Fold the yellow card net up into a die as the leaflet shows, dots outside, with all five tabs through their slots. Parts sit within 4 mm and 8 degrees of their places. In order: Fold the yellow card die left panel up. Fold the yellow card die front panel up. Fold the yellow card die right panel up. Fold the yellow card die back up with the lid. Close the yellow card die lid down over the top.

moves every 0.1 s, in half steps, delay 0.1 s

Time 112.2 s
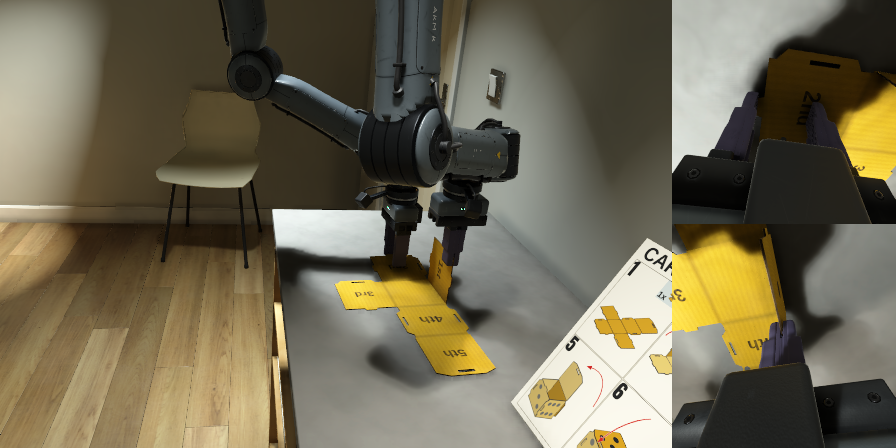C522 R564614494500600500598500522001e527541422 L543631530501600496521496402051e462541550

L503466483
L500494494
L497524506
L495538513
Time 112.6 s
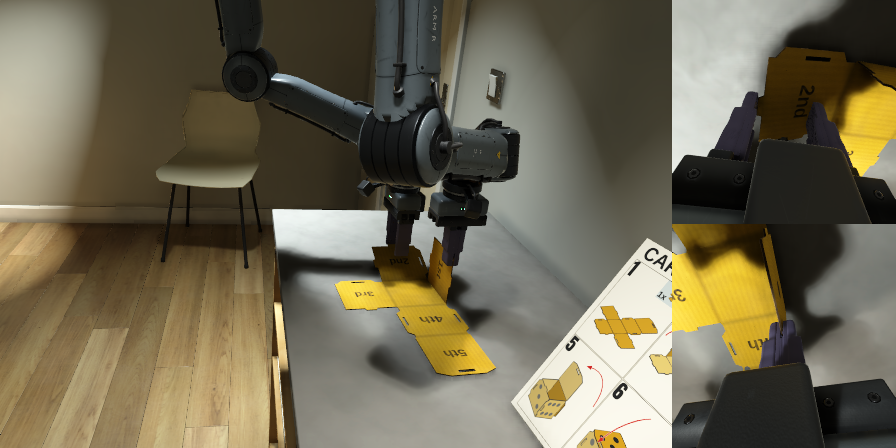C522 R564614494500600500598500522001e527541422 L543627529501600496521496402051e462542550

L495538513
L497526508
L499514501
L502504496
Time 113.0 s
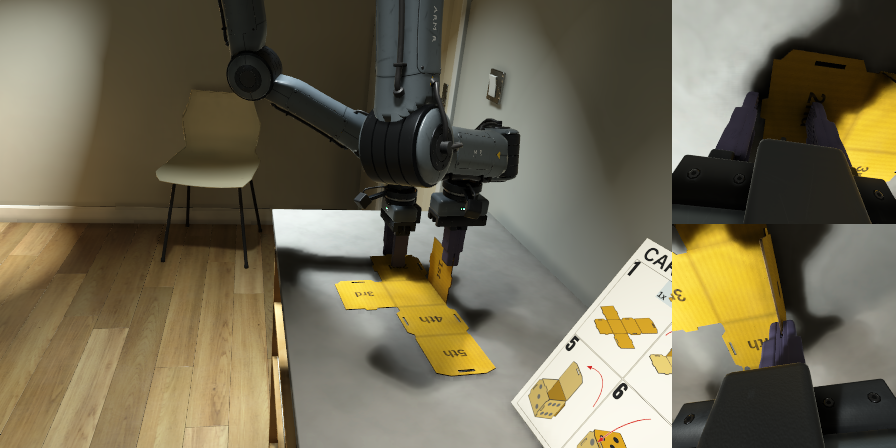C522 R564614494500600500598500522001e527541422 L542634531501600496521496402050e464541551

L502498490
L500486492
L502474493
L502466490
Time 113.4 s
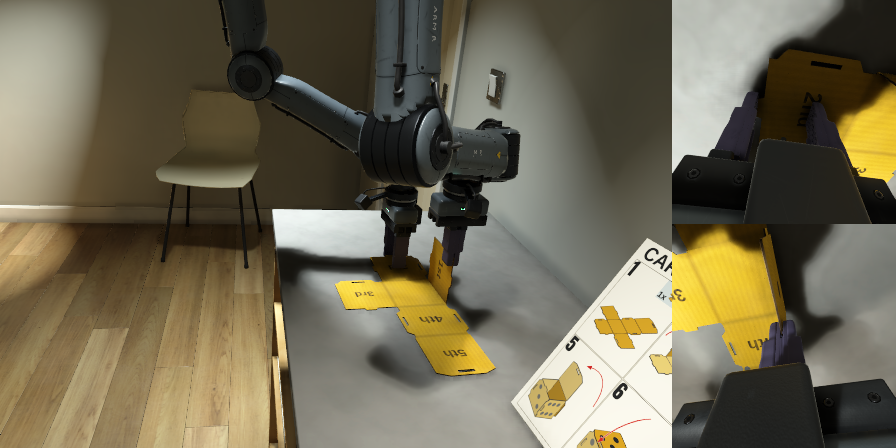C522 R564614494500600500598500522001e527541422 L543632530501600496521496402051e463541550

L502460484
L503458480
L505460476
L505462470
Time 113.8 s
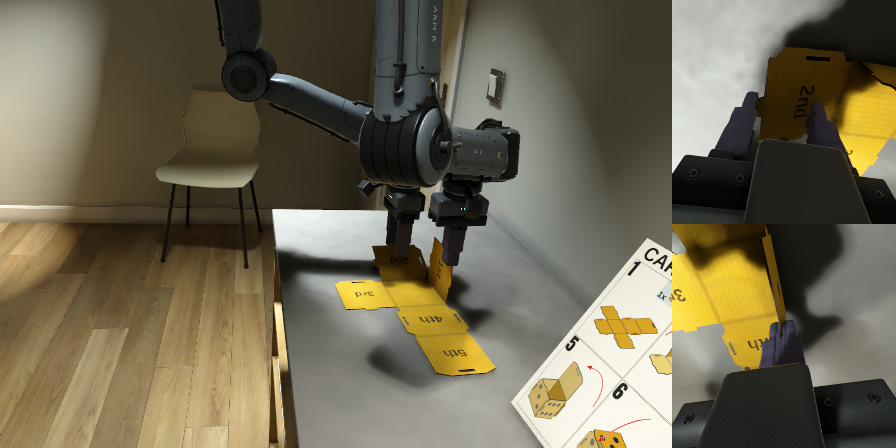C522 R564614494500600500598500522001e527541422 L543623528501600496521496402051e460542547

L505464468497500500500
L505470465489500497500
L505476465479500495492e493502457
L507478466469502493500
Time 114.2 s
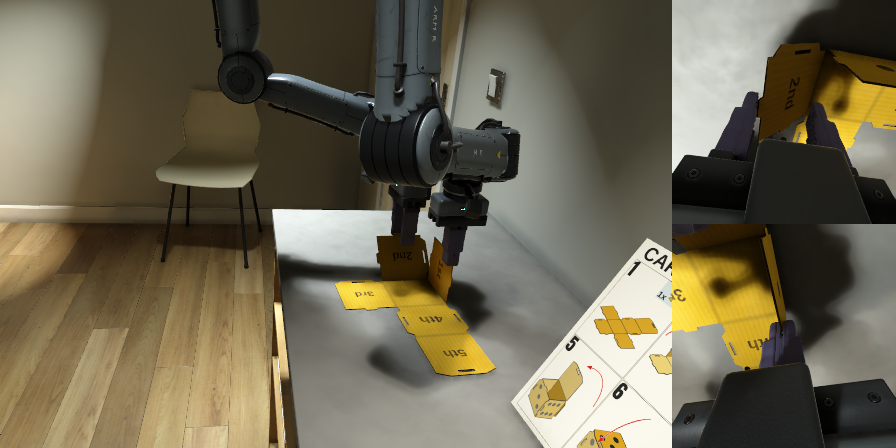C522 R564614494500600500598500522001e527541422 L545616521502600491521491403051e459542540

L507482469468500492500
L501492480480500497500e505496470
Le512500513
L501500501e515502530
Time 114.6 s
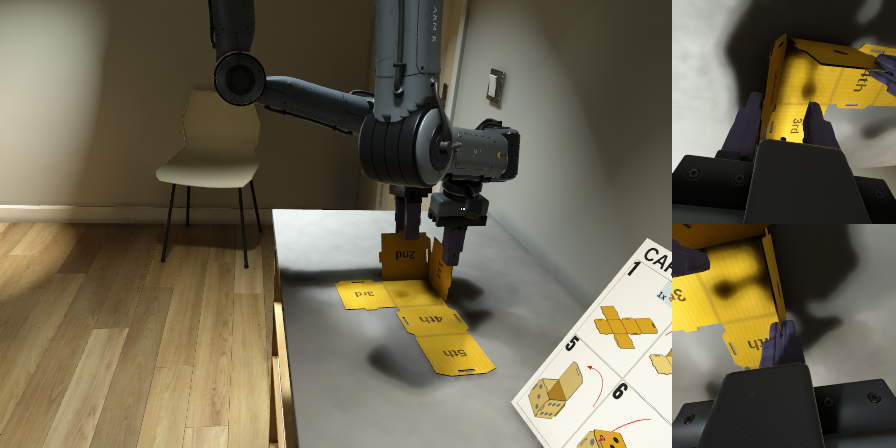C522 R564614494500600500598500522001e527541422 L546613516506596474520473406043e460542534

L500500500497500500491e513500529
L502498490486500497500e513498507
L503496480472500493500e513498493
L504494475469500493500e514498489
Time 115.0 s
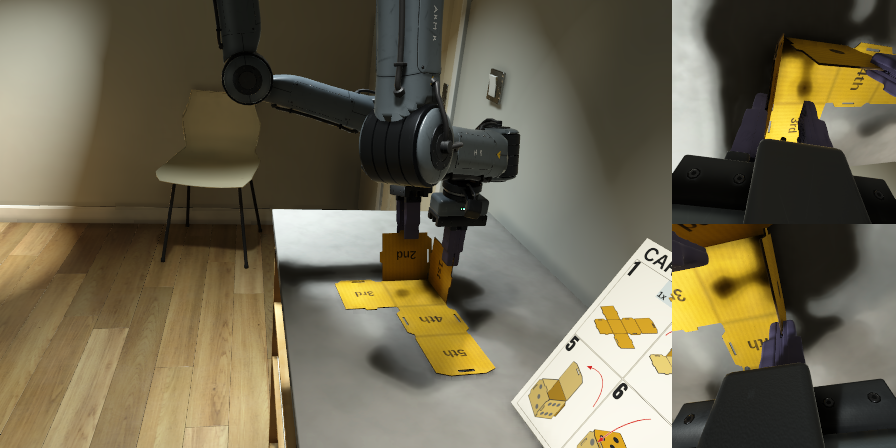C522 R564614494500600500598500522001e527541422 L546612514507594467520466408034e462542536

L505494476472500493500
L505496476483500497500
L503498480494500500500
L503500483
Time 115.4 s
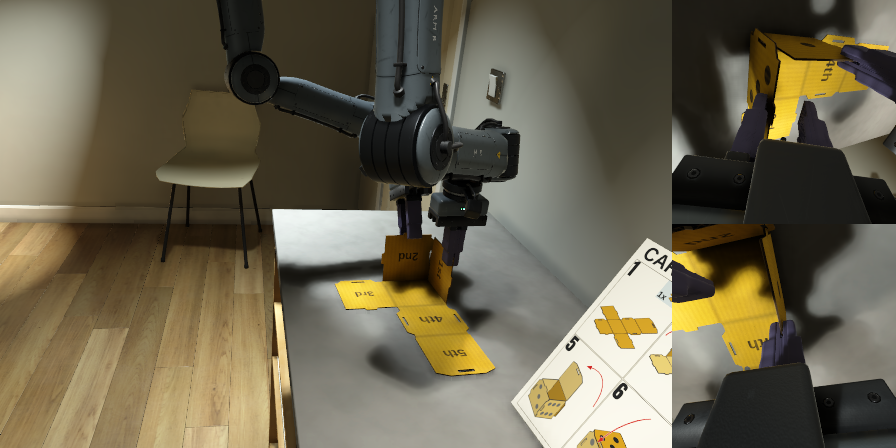C522 R564614494500600500598500522001e527541422 L547611509511587451518450415034e464542534

L502500490
L500500494
L500500494
R499508499500500500500
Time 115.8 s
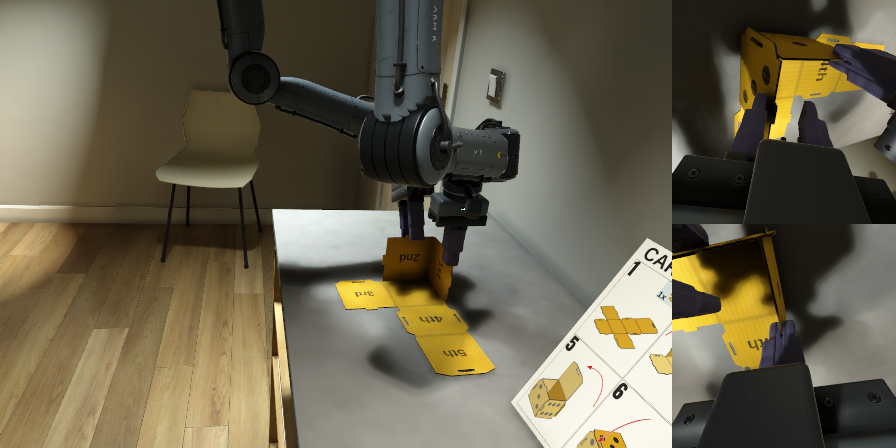C522 R564614494500600500598500522001e527541422 L548611508510587452519451415034e464542534

hold
L500498497
L496484507
L485468519499502499506
L472468520503508497500
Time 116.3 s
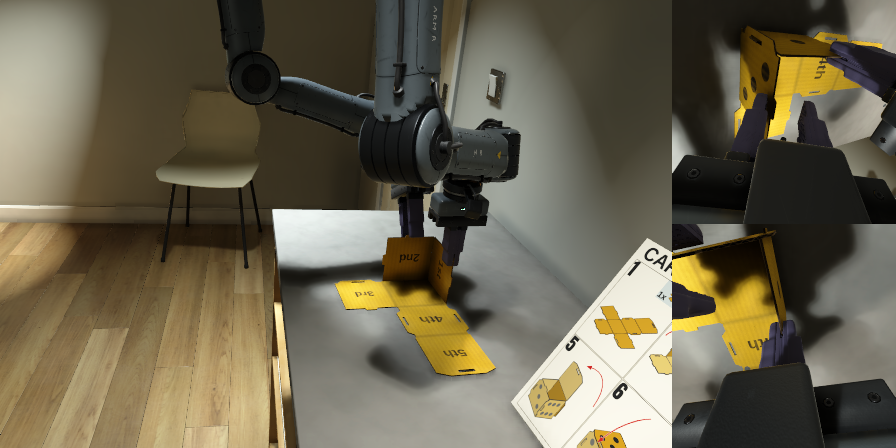C522 R564614494500600500598500522001e527541422 L546607510511587451518450415034e464541533

L463474513507516496500e483506560
L453478506507522496516e476504627
L429490495513540493500e476494629
L410502475520562489500e484486606
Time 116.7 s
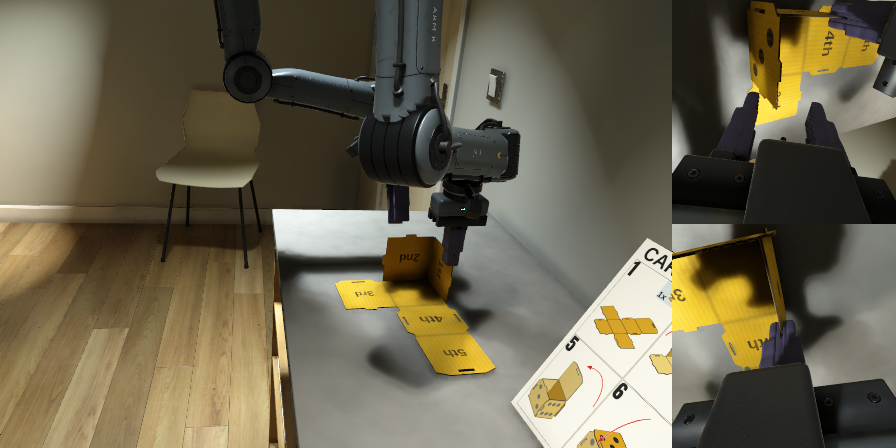C522 R564614494500600500598500522001e527541422 L536602510506590457498457410050e459542552

R499508499 L412524462525578485500e498486574
L426548460530586483500e509492533
L448566456532590481500e521496508
L467576457530592480500e535496503
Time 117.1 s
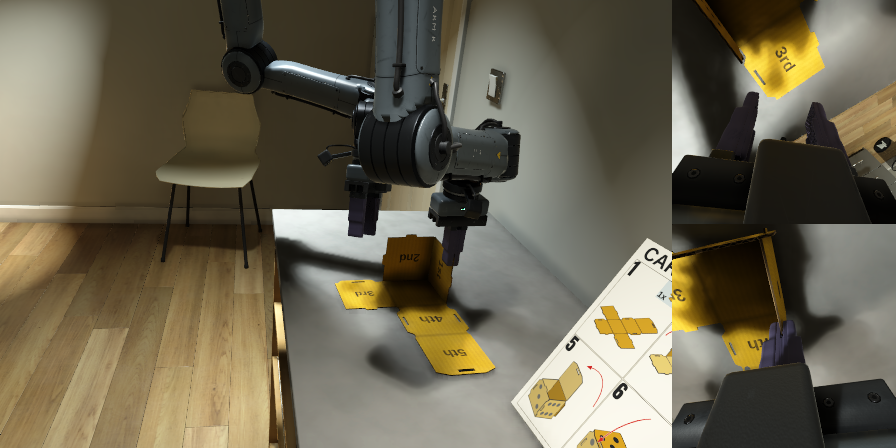C522 R564614494500600500598500522001e527541422 L520612501497597477438480424050e461540561

L483578464529586481500
L491576473527580482500
L499564484520562486500
L502550493513538491500
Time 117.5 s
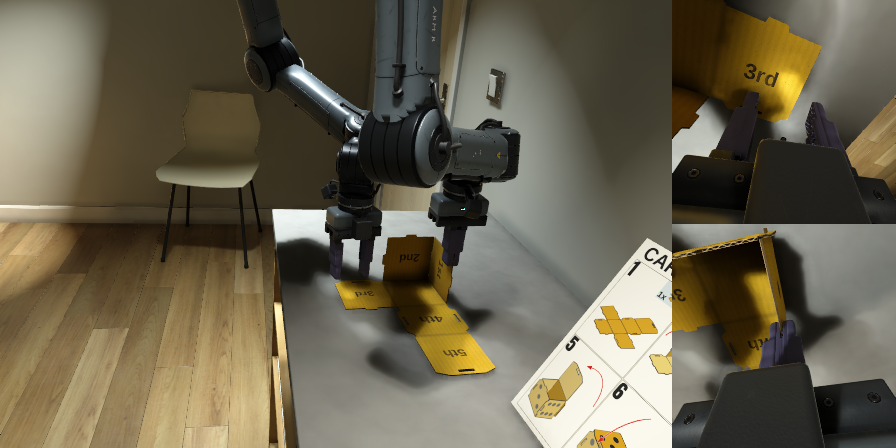C522 R564614494500600500598500522001e527541422 L517629495502600498404501471050e474537561

L500534497506518495500
L500522500501506499500
L500514503
L500508500
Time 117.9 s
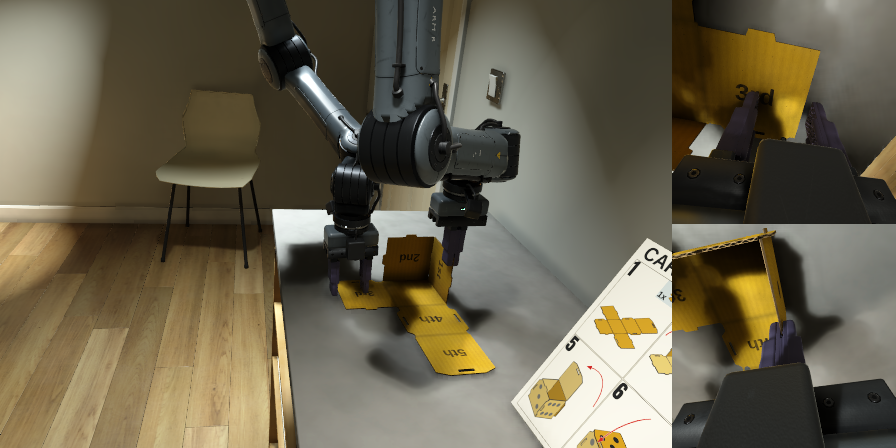C522 R564614494500600500598500522001e527541422 L518634495504600501402504479050e478536560

L499504499
hold
hold
L509502497
L514502498
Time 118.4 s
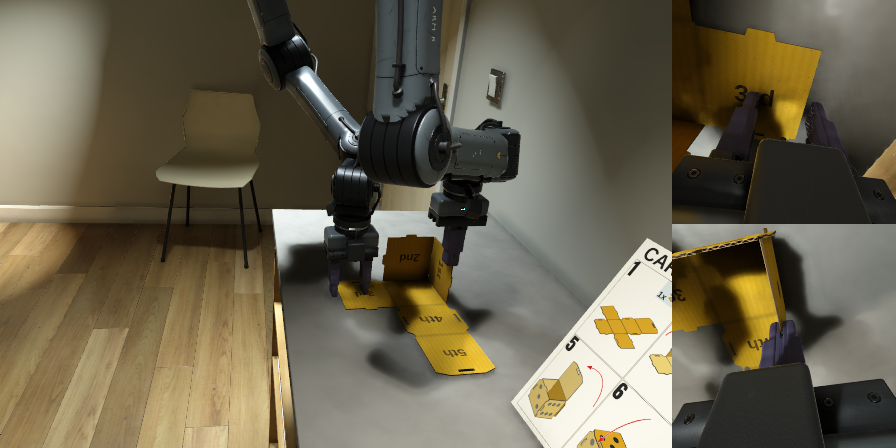C522 R564614494500600500598500522001e527541422 L518635495503600501402504479051e478536560

L517502498
L513500499
L506494500
L507486499
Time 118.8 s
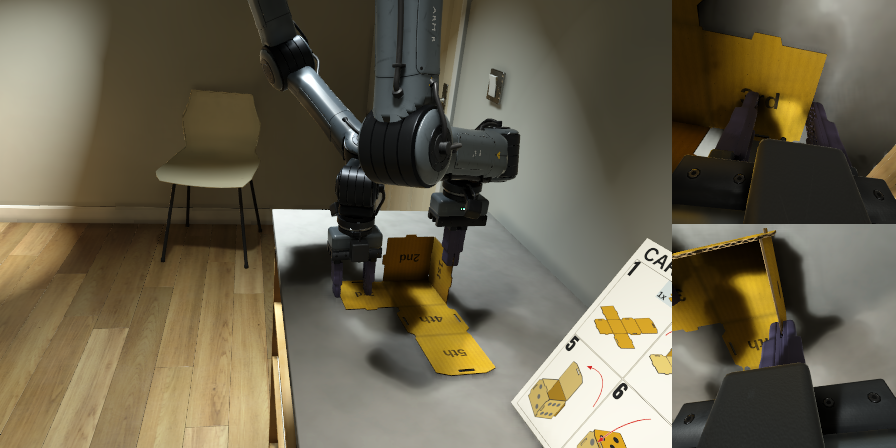C522 R564614494500600500598500522001e527541422 L519635495503600501402503479050e479536559

L508474500
L511468500
L516464502
L516466502
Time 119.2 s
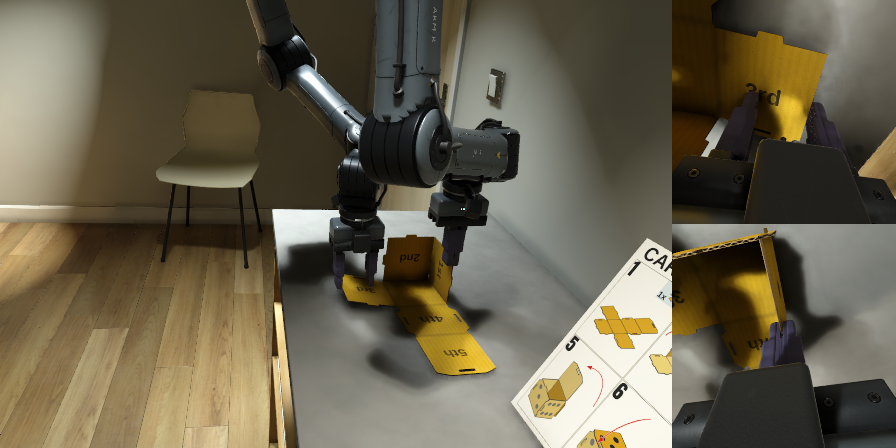C522 R564614494500600500598500522001e527541422 L520628495503600501402503479051e478537560

L506492500
L493522498
L486534497
L486534497
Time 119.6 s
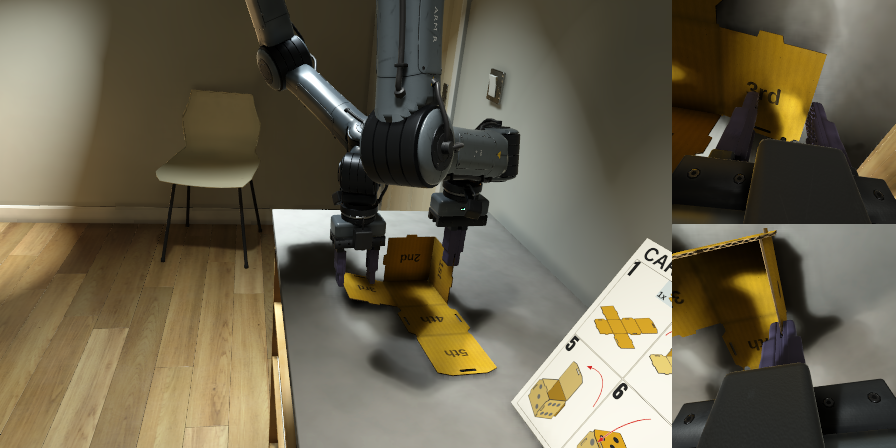C522 R564614494501600500598499522001e527541422 L520630495504600501402504479050e478537560

L490524498
L497512500
L504504502
L507500502
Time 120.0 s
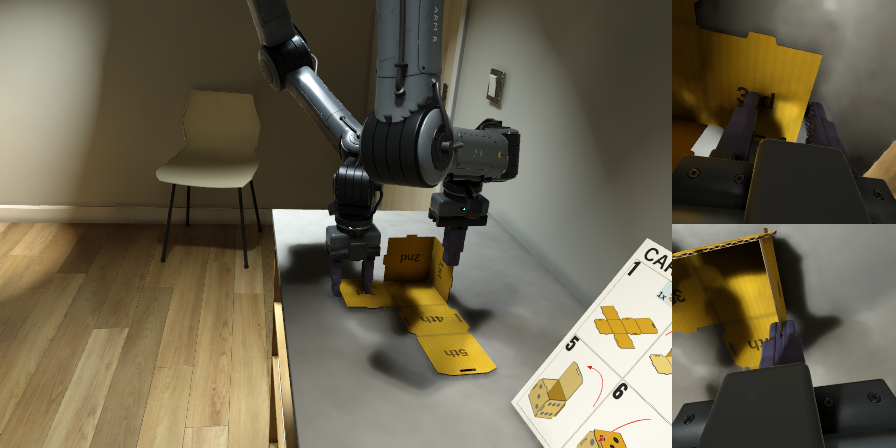C522 R564614494501600500598500522001e527541422 L519634495504600501402504479050e478537559

L507488502
L506474500
L507466502
L511462503e500498506
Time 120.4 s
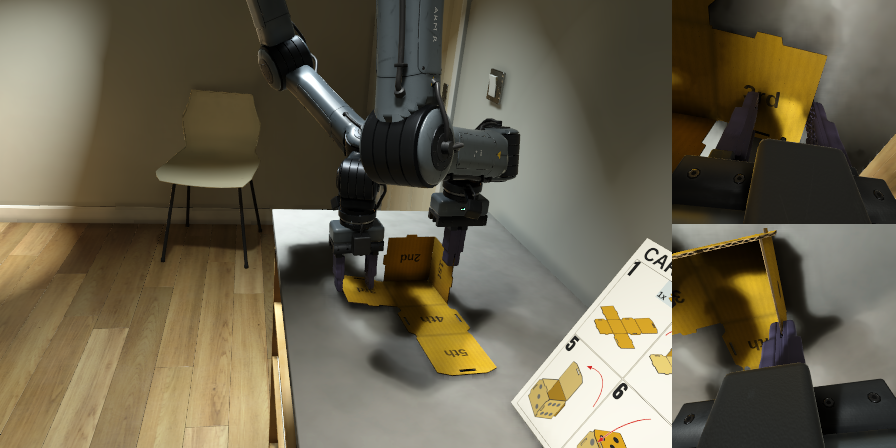C522 R564614494501600500598499522001e527541422 L520630495504600501402504479050e478536560

L517462503
L521462505
L527462505
L530466505499500499500
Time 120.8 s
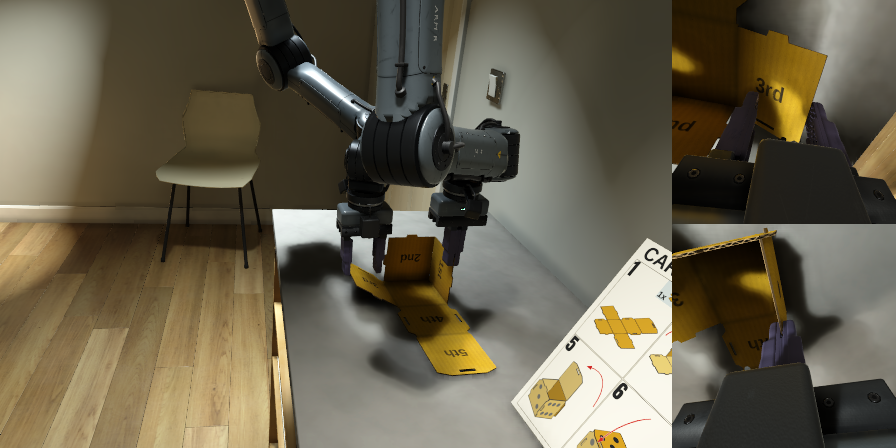C522 R564614494501600500598499522001e527541421 L524621496504600501402504479050e478537559

L528476507484500501500
L524484505470500500500
L521488508465500497500
L518488505463500493490
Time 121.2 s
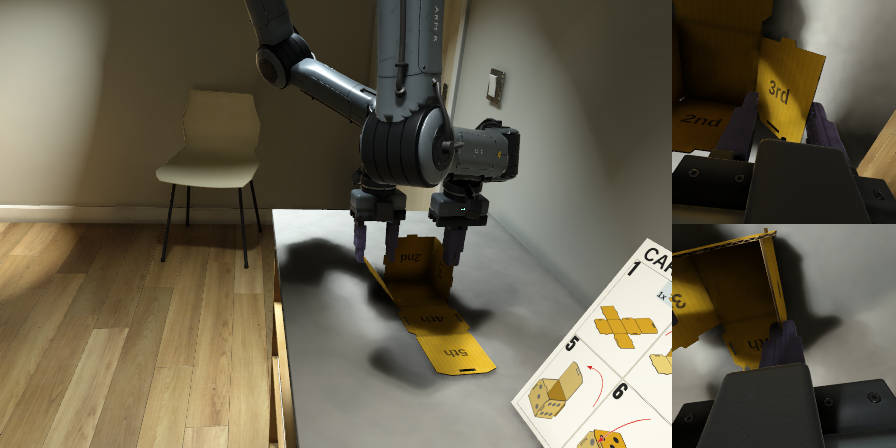C522 R564614494501600500598499522001e527541422 L530616497503598482402500479050e476535565

L517486506464500490500
L514486506464500490478
L513488505463500493500
L511492503466500493470
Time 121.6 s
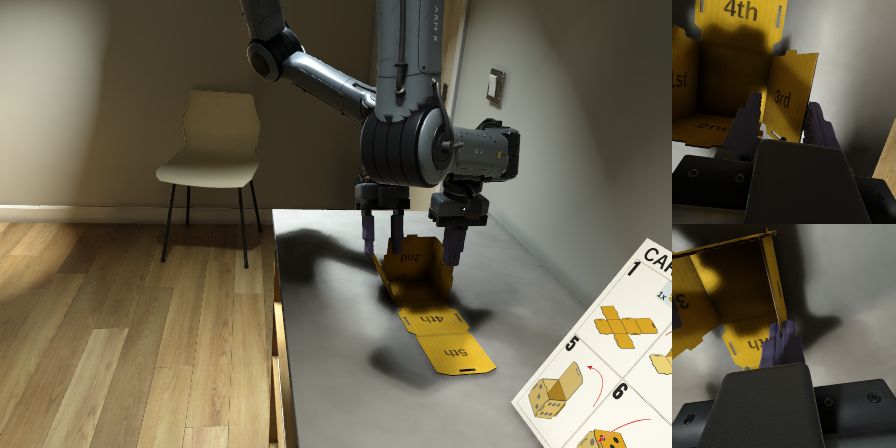C522 R564614494501600500598500522001e527541422 L533613498509589456402499479030e470534574

L518494505480500494500
L522496506493500498500
L518496502
L506498500
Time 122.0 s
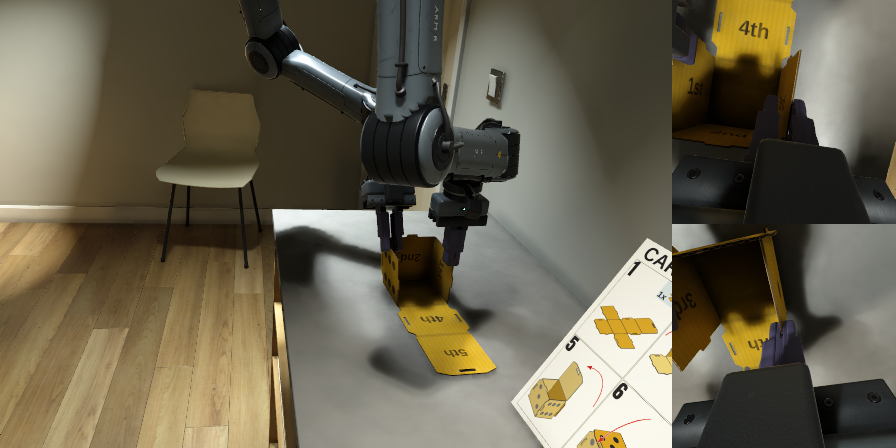C522 R564614494501600500598500522001e527541422 L537612499511585448402500479015e470533576

hold
L499500501500500500486
hold
hold
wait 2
